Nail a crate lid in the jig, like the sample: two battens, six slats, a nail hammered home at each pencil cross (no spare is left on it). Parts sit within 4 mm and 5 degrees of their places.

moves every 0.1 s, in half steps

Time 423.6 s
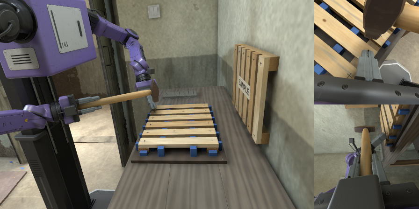C521 R444562427590501544505599487025e385528327 L492585451524577440407500462001e462513561

R493496514
R488496525
R486496527503500495500
hold
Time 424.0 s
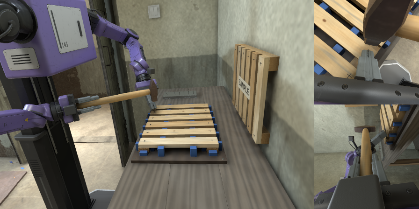C521 R443562430590501544505599487025e384530329 L492585451524577440407500462001e462513561

hold
hold
hold
R501558503
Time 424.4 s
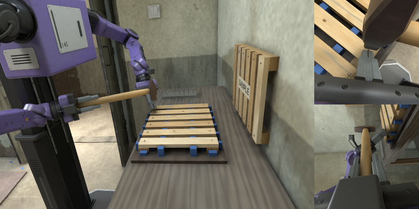C521 R442562431590501544506599487025e384531329 L492585451524577440407500462001e462513561

R499600504499500494500
R501552503
R501460498
R502424497
